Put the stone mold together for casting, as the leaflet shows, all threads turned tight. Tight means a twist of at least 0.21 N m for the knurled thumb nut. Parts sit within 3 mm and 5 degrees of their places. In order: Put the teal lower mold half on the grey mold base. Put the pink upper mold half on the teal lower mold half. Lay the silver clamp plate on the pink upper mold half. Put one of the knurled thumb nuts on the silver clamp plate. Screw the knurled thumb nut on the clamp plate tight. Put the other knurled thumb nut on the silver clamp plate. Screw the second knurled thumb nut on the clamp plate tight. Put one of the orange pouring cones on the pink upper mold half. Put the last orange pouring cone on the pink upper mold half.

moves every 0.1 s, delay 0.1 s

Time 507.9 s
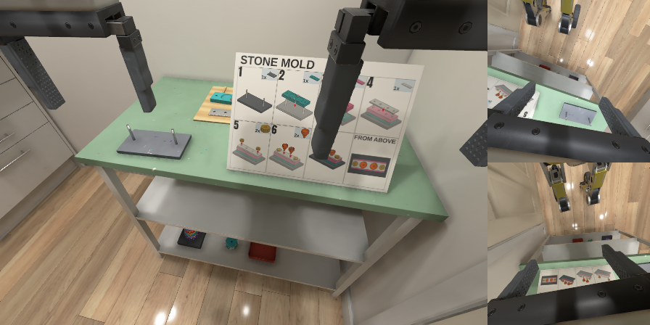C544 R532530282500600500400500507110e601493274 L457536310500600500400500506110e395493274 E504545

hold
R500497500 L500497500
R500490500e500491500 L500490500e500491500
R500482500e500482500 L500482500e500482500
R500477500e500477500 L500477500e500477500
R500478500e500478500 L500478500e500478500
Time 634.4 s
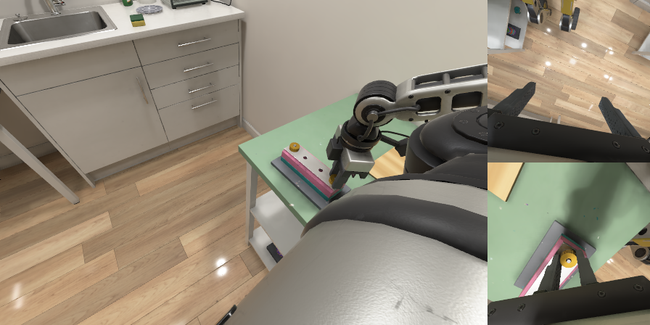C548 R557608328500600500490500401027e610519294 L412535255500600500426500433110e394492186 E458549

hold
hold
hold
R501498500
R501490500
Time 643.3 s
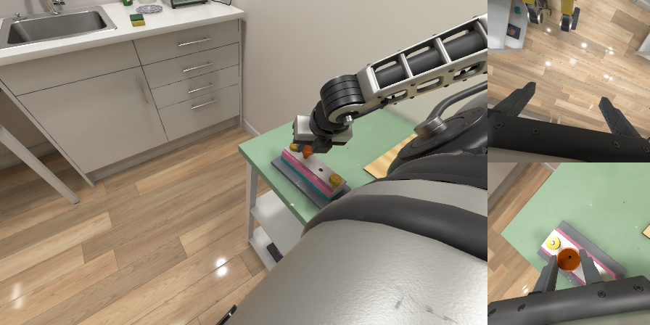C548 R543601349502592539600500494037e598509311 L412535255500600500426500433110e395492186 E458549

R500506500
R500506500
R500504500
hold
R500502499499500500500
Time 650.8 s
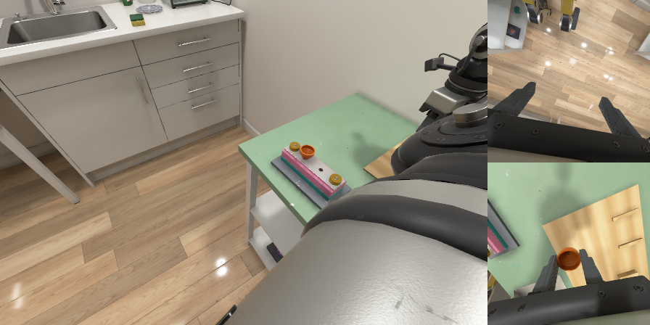C548 R605589346501600500590500543037e606498284 L412535255500600500426500433110e395491186 E458549

R436500489500493501500e495494508
R437501486500493500500e496497511
R437502485500493500500e495501516
R441506486500494501500
R447512487500496501500
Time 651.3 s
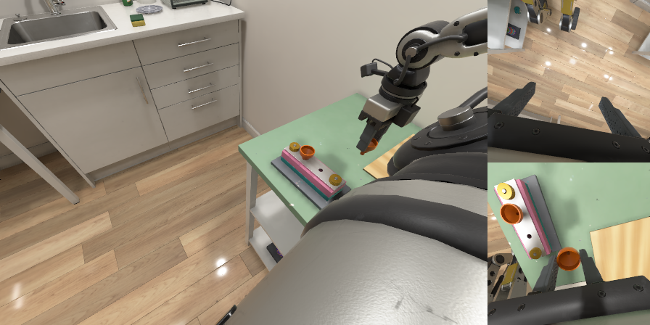C548 R571590341501600500584499555037e603495290 L412535255500600500426500433110e394492186 E458549

R459515490500497501500
R473514493
R486509497
R495504499
R499501500
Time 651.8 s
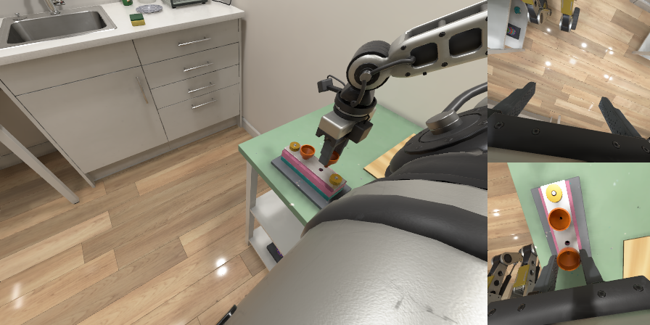C548 R552596336500600500581500559037e601501302 L412535255500600500426500433110e395491186 E458549

hold
hold
R500501500
R500503501
R499505502
R499505502
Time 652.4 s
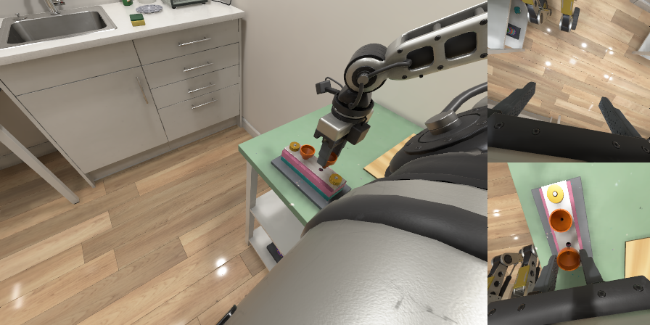C548 R551597336500600500581500559037e601502303 L412535255500600500426500433110e395491186 E458549

R499504502
R499504502
R499505502
R499506501
R500506500
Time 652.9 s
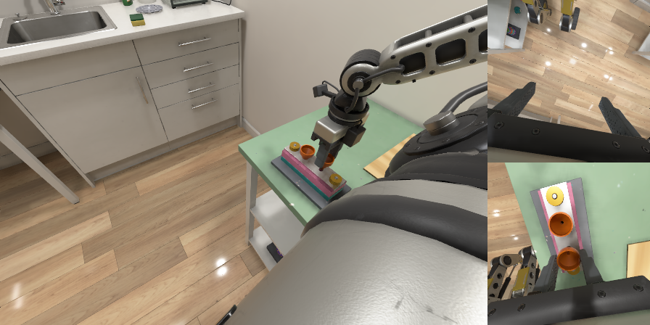C548 R551600337500600500581500559037e601503305 L412535255500600500426500433110e395491186 E458549

R500505499
R500505500
R500506500
R500506500
R500505500
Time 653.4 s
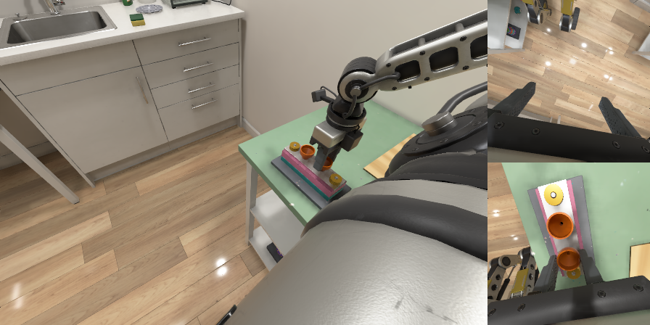C548 R551603337500600500581500559037e600505306 L412535255500600500426500433110e395491186 E458549

R500504500
hold
hold
R500500500
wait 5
R500500500500500500517
hold
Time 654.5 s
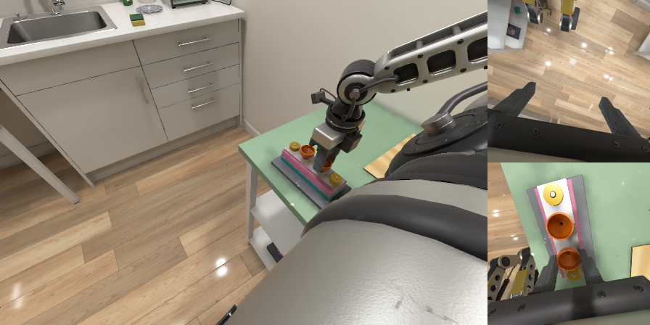C548 R551603337500600500581500559037e600505307 L412535255500600500426500433110e395491186 E458549

hold
hold
R500495500
R500486500
R501474503
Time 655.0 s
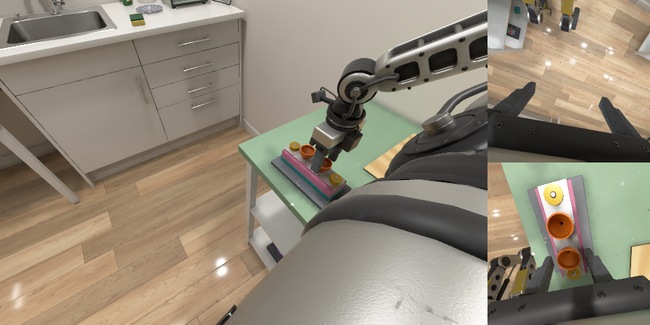C548 R551602337500600500581500559054e600505306 L412535255500600500426500433110e395491186 E458549

R502464508
R505460516
R507463522
R507472523500500500506
R505482517
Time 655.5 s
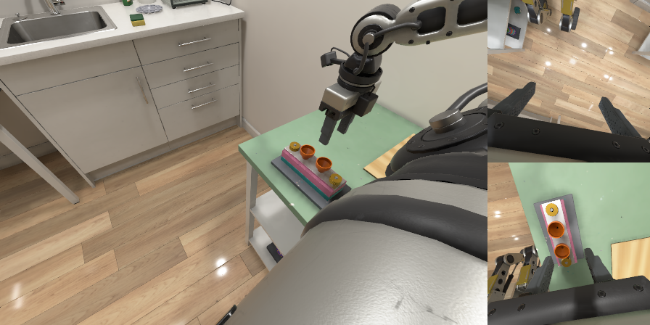C548 R553583346500600500581500559060e602499300 L412535255500600500426500433110e395491186 E458549

R503490510
hold
R500499501
R500500500
hold
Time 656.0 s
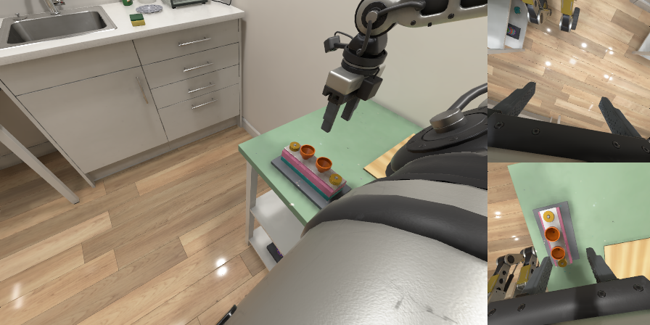C548 R554580348500600500581500559060e602500300 L412535255500600500426500433110e395491186 E458549

hold
hold
hold
hold
hold
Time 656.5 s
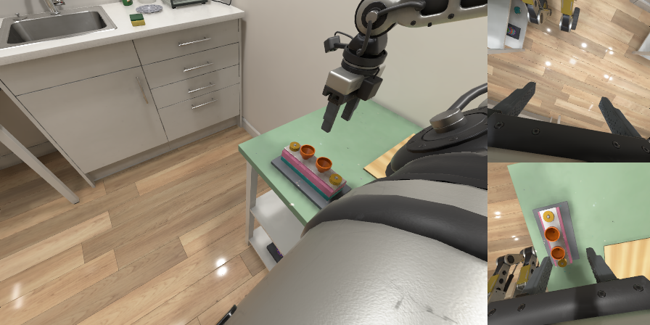C548 R554580348500600500581500559060e602500300 L412535255500600500426500433110e395491186 E458549

done
